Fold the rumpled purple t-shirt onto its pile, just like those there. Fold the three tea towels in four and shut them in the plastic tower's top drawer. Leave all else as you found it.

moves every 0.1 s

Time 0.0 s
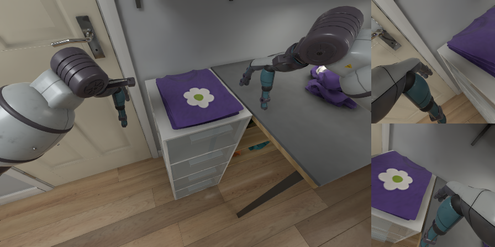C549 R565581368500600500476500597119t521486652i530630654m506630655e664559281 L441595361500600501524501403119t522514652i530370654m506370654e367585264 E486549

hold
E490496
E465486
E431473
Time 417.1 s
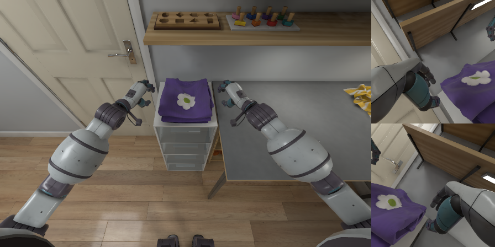C554 R551631394479576561475435572040t521527653i530588654m506588654e635623249 L454629394521576561475565428040t521472653i530412654m506412654e379631245 E500554

R507500471499498500500e518488477 L492500472
Re510492490 L496501486
R501501499
R500502502
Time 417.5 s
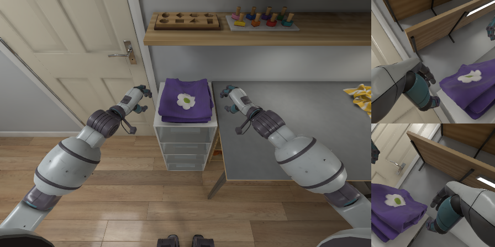C554 R553631387478576561474436572040t521527653i530588654m506588654e639620244 L452629386522576561474565428040t521472653i530412654m506412654e375629239 E500554

R500502501500500500500
hold
hold
hold
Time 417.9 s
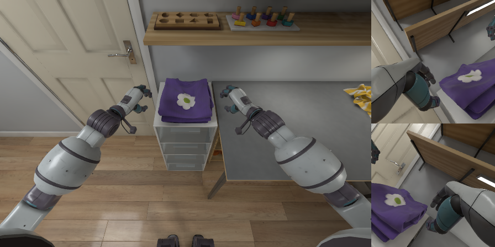C554 R553631387478576561474435572040t521527653i530588654m506588654e639621243 L452629387522577560474564428040t521472653i530412654m506412654e375628239 E500554

hold
Lt519494501i501486501m500494502
Lt550469491i503459496m500472505
Lt562444472i505435483m500431495
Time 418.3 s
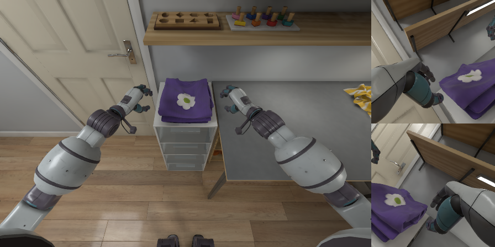C554 R553631387478576561474436572040t521527653i530588654m506588654e639621243 L452630386522577560474564428046t545464653i531394655m506402657e375628239 E500554

Lt543427453i506432468m501415475
Lt501427445i505455470m501439472
Lt482452464i503480482m501469477
Lt485478483i501493492m500488488
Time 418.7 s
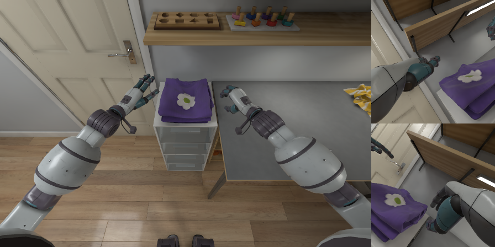C554 R553631387478576561474436572040t521527653i530588654m506588654e639621243 L452629386522577560474564428036t580378594i537326622m506316632e375628239 E500554

Lt493494496
Ri500501500 Lt497499501
Rt519508500i501513501m500506502 Lt498500501
Rt549530491i503543496m499528505
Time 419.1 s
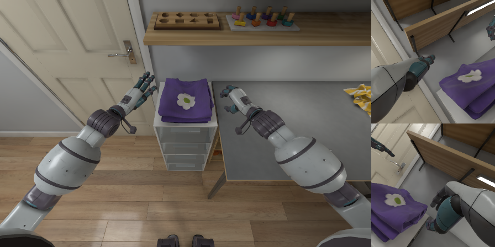C554 R553631387478576561474436572041t526529654i530592655m506589655e639621243 L452630386522577560474564428035t573372592i538323619m506311626e375628239 E500554

Rt562555473i505565482m499569495
Rt544571454i506569467m500586474
Rt502574445i504542474m501565468
Ri502516487m501531477
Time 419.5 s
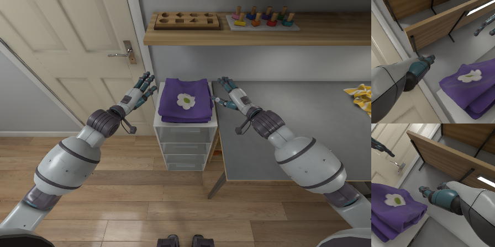C554 R553631387478576561474435572049t592605607i536670627m506679636e639621243 L452630386522577560474564428035t573372592i538323619m506311626e375628239 E500554

Rt483521485i501507492m501511489
Rt491505499
R499501502t497501500 L501501502
R493508510497501499500t498501500 L507508510497499501500
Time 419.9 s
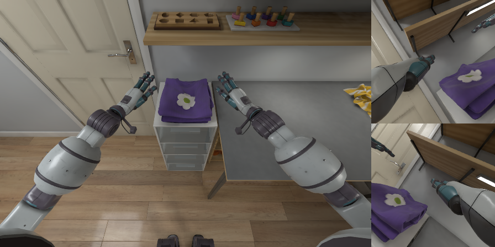C554 R553631387478576561474436572035t573628592i537677620m506690626e639621243 L452630387522577560474564428035t573372592i538323619m506311626e375629239 E500554

R487515519494502498500 L514516519494498502500
R484519525493503498500 L518520525493498502500
R484520526492503498500 L517520526493497502500
R483519524492502498500 L517519524493497502500
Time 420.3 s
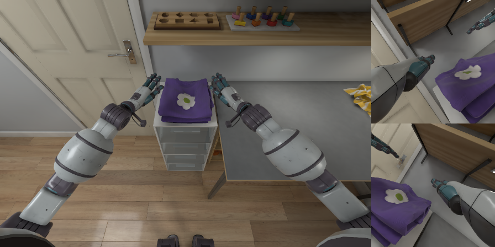C554 R547639396482583553475444579035t573628592i537677620m507690625e632625254 L458637396518583554475556421035t573372592i538323619m506311626e384633250 E500554

R484517523493502497500 L517518522493498502500
R484518523493503497500t500500499 L517518523493498503500
R483518524493503498500t500500499e477505530 L517519524493497503500
R483519525493503498500t499500500 L517520524493497502500e524503529
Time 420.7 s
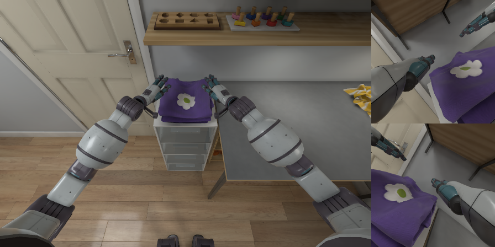C554 R540647406487589544476454585035t573628591i537677619m507690625e622627268 L465646406513588545476547415035t573372592i538323619m506311626e394636263 E500554

R485518526494502498500 L516519525493498502500
R490517528495501498500t500500501 L510517528495499502500
R497514531496501499500 L504514531497499501500
R500514533497500500500 L501514533497500501500
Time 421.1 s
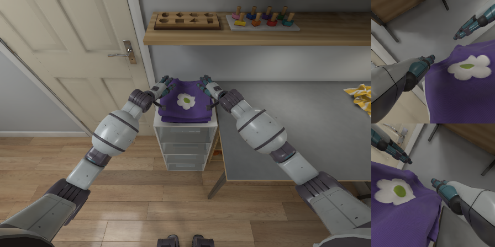C554 R535654417491592537477462590035t573628592i537677619m507690625e613627280 L470653417510592538477539411035t573372592i538323619m506311626e402634275 E500554

R501514532498500499500 L500515531497500501500
R501518520t501500500 L500518520
R500523506500500500500 L500523506
R501525498t501500500 L499525498
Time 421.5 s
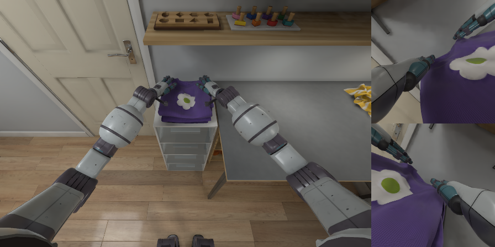C554 R535663426491594534477465591036t575627592i537677619m507690625e608626286 L470662426509594534476535409035t573372592i538323619m506311626e406633282 E500554

R500521499t499501500 L500521498
R500514500t499500500 L500514500
Rt500500499
Rt499500500
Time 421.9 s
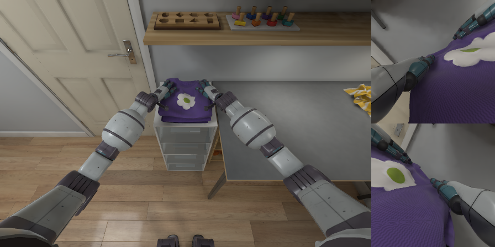C554 R535669426491593535477464590037t576626592i537677619m507690625e606628285 L470668426509593535477536410035t573372592i538323619m506311626e408634281 E500554

Rt497501500
Rt496502500
Rt498501500
hold
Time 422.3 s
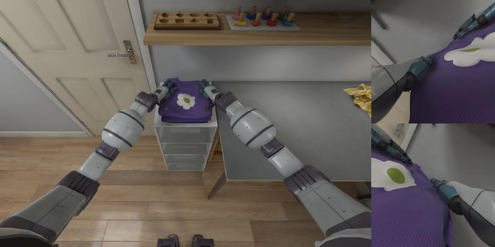C554 R535669426491593535477464590035t573628592i537677619m507690625e606628285 L470668426509593535477536410035t573372592i538323619m506311626e408634281 E500554

R500500500
Rt499500500
Rt499500500
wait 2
R500505500 L500506500
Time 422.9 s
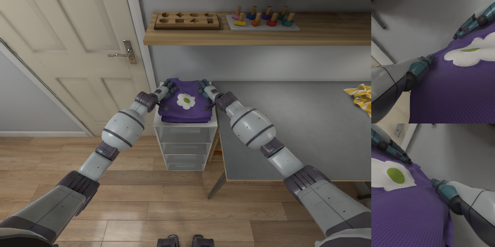C554 R535669426491593535477464590035t572628592i537677619m507690625e606628285 L470668426509593535477536410035t573372592i538323619m506311626e408634281 E500554

R500510500 L500510500
R500509499 L500509499
hold
hold
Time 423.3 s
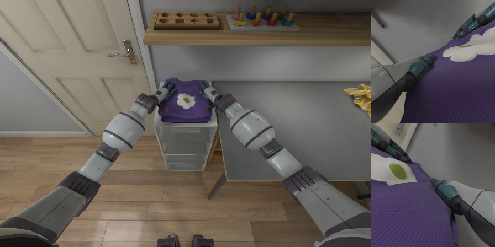C554 R535671426491593535477464590036t572628592i537677619m507690625e606629284 L470670426509593536477537410036t573372592i538322618m506309624e408635280 E500554

Rm500499501 Lm500501502
Rt501500500 Li500501502
Rm499499502 Lm500502503
Ri501500501 Lm500503503
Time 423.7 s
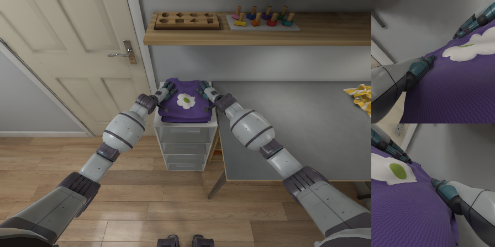C554 R535671426491593535477464590036t573628592i537677619m506690625e606629284 L470670426509593536477537410036t573372592i538322619m506309625e408635280 E500554

R500498500e503497503 L500498501t499500500
R500489499m500498502 L500490500
R500480499i500499500 L500481498m500502502
R500475498i500501498m500499500 L500475497t501500500
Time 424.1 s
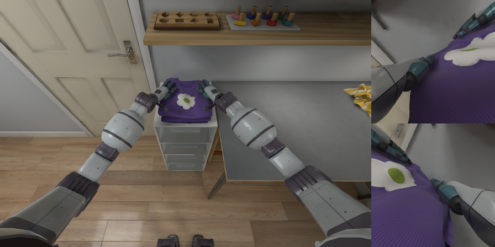C554 R535667425491593535477464590035t573628592i538677620m506689627e607628284 L470666425509593535477536410034t572372592i537323620m506312627e407634280 E500554

R500477494t499500500i500500499m500501499 L500476494m500499499
R500486481 L500486482i500500499
R500496469 L500496470
R500500464 L500499464e487507473
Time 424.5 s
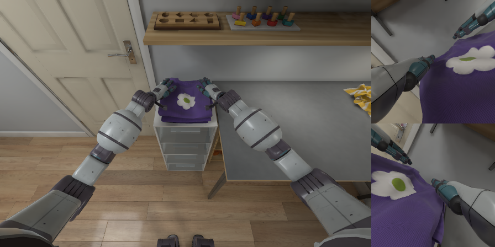C554 R536661418491593535477464590035t572628592i538677619m506690626e612628280 L470660418509593535477536410035t573372592i537323620m506311626e404635275 E500554

R499498464 L499497464e486505473
R499499464 L500499464e488505472
R499504467 L500504467
R500512478 L500512478
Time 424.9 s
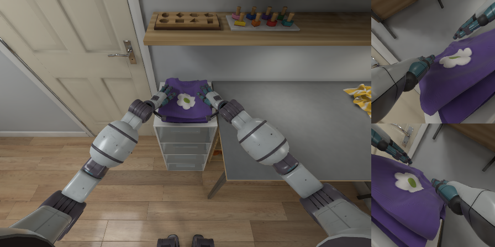C554 R535661403491593536477463590035t572628592i538677619m506690626e616631269 L470660403509593536477537410035t573372592i538323619m506311626e399638264 E500554

R500522488e501504488 L500521488
R500527493e499505491 L500527493
R500522495 L500523494
R500504495 L501504496
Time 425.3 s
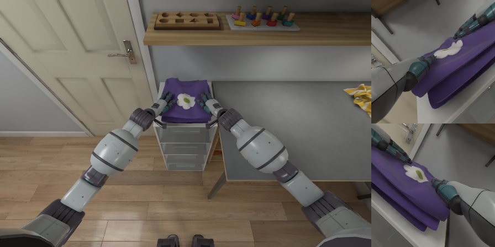C554 R536670398491593535477464590035t572628592i538677619m506690626e616633263 L470669399509593535477536410035t573372592i538323619m506310626e400640258 E500554

R500483497 L500484497
R500476498 L500475498
R500479495 L500478495
R500486483 L500486483
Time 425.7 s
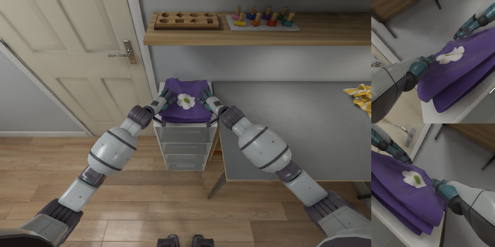C554 R536662397491593535477464590035t572628592i538677619m506690626e618631264 L470661398509593535477536410035t573372592i538323619m506310626e398639259 E500554

R499494470 L499495470
R499499462 L499499462
R500498461e512500473 L500498462
R500500463 L500500463
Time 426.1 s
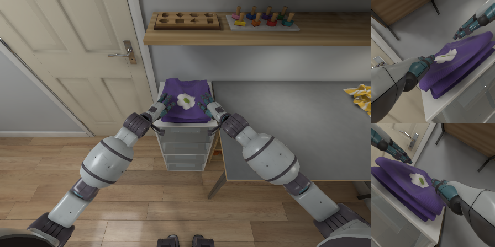C554 R536660383491593536477463590035t572628592i538677619m506690626e623632254 L470660383509593535477537410035t573372592i537323619m506310626e395640247 E500554

R500503467 L500503467
R500513477 L500512477e495500478
R500522488 L500522487e499501485
R499528493499500500500 L500528493
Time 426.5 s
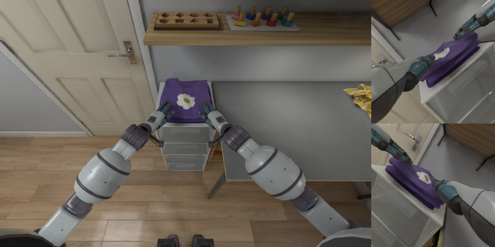C554 R536665373491593536477463590035t572628592i538677619m506690626e624633245 L470664373509593536477537410035t573372592i538323619m506310626e393641237 E500554

R499526495 L500526495
R500515497 L500514497
hold
Ri500499501m501498502
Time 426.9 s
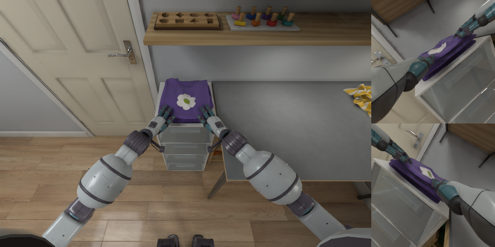C554 R535671371491593536477463590036t572628592i538678618m506691624e622635241 L470671371509593536477537410036t573372592i537322618m506309624e394642233 E500554

L500502500i500501501m500502503
R500502500i499499502m501497503 Li500501502m500503503
Lm500504504
Rm501496504 L500501500499500500500m500504504
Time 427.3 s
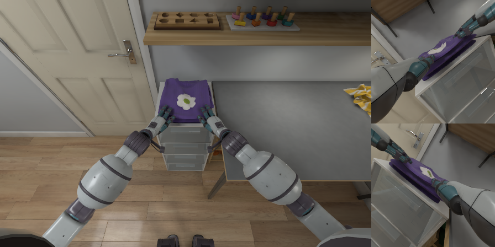C554 R535671371491593536477463590036t572628592i537678618m506691624e622635241 L470671371509593536477537410036t573372592i537322618m506309624e394642233 E500554

Ri500498502 Lm500504505
Ri500498502
Rm501497504 Li501502502
R500501499 Lm501504505
R500493498m501496504 L500493499m501505505
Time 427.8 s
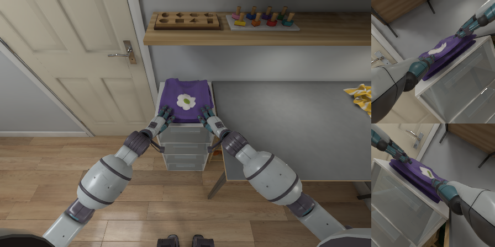C554 R536671371491593536477463590036t572628592i537677619m506690625e622635241 L470671371509593536477537410036t573372592i538323619m506309625e394642233 E500554

R500482497m501496504 L500482498m501505506
R500474497 L500474497
R500472496m500501500e510491508 L499472497i500499500m500500501
R506473491501501500500i500501499m499502498e513490498 L493473491501499500500i499499499m499498497
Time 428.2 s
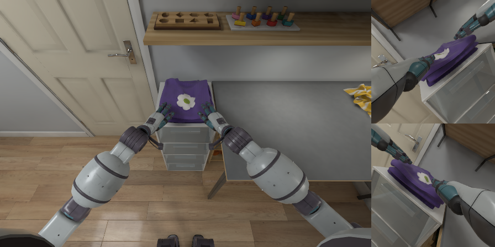C554 R536661369491593536477463590034t572628592i537676620m507688628e625632242 L469660370509593536477537410034t573372592i538323620m507313629e392641234 E500554

R514473484504502501500m499502498e516490484 L486474484504498499500m499497496
R518474478505502501500 L482475478505498499500
R519473477506502501500m500501499 L481474478506498499500
R520472479506502501500 L481474480506498499500
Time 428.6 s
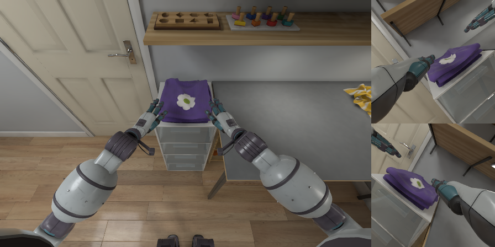C554 R543648361491590543481456588035t572628592i537677620m506689626e633628234 L462648361510590543480544413035t573372592i537323620m506311626e386637225 E500554

R519476480505502501500 L481477480505498499500
R513484486 L488484487503498499500
R505494494501501500500 L495494495
hold
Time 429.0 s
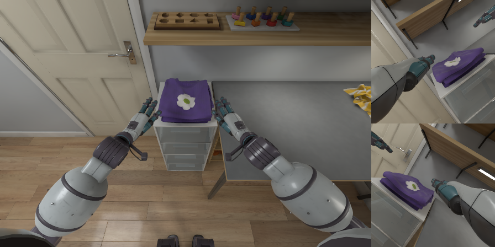C554 R548643356490588547482452586035t572628592i537677620m506689626e638624226 L458643357510588547483548414035t573372592i537323620m506311626e383635217 E500554

hold
hold
hold
hold
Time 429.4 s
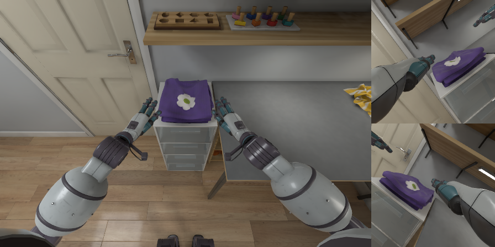C554 R548643356491588547483452586035t572628592i537677620m506689626e637624225 L458643357510588547482548414035t573372592i537323620m506311626e383635217 E500554

L500500499
hold
hold
hold
Lt501501500i500501501
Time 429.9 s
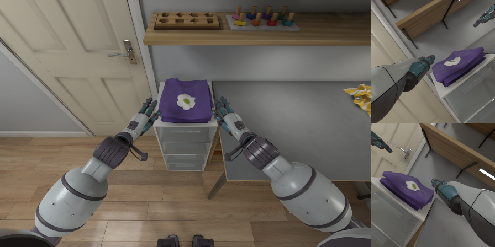C554 R548643356491588547482453586035t572628592i537677620m506689626e637624225 L458643356510588547482548414035t573372592i537323620m506311626e383635216 E500554

Lt518517510i498509510m500506506
Lt527550532i496524522m500522518
Lt508585551i494534527m500538523
Lt458606552i495532521m500540519
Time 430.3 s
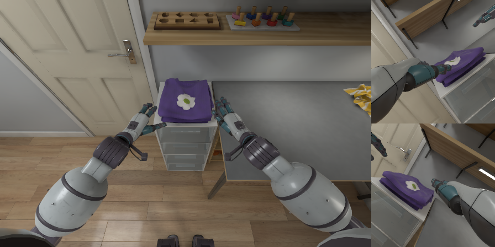C554 R548643356491588547482453586035t572628592i537677620m506689626e637624225 L458643356510588547482548414070t595437634i532351645m506342648e383635216 E500554

Lt430592530i497522511m500531511
Lt444554509i499513506m500521505
Lt473527497
Lt490511497
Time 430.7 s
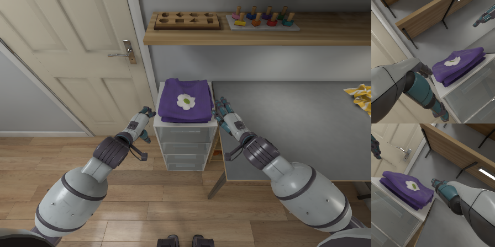C554 R548643356491588547482453586035t572628592i537677620m506689626e637624225 L458643356510588547482548414119t529511653i530370653m506369655e383635216 E500554

Rt502499501i500499501 Lt491505498
Rt519483510i498491510m500494505
Rt527450532i496476522m500478518
Rt507415551i494466527m499462523
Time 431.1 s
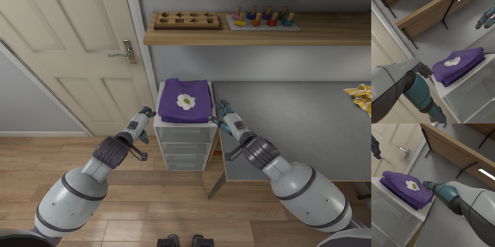C554 R548643356491588547482453586050t596597612i534661636m506674639e637624225 L458643356510588547482548414119t521514652i530370653m506369655e383635216 E500554

Rt458394551i495467521m499461519
Rt430408531i497478512m500464511
Rt444446509i499487506
Rt473473497
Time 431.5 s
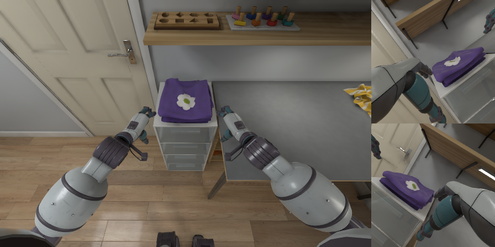C554 R548643356491588547482453586117t532494654i530631653m506632654e637624225 L458643356510588547482548414119t521514652i530370653m506369655e383635216 E500554

Rt488489497
Rt492495498
hold
Rt497500500i500502499 B499498500
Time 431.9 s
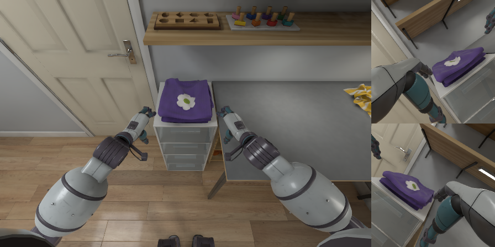C554 R548643356491588547482453586119t522486652i530627654m506631655e637624225 L458643356510588547482548414119t521514652i530370653m506369655e383635216 E500554

B497494500
L501500499 B494490500
B491486500
B488482500
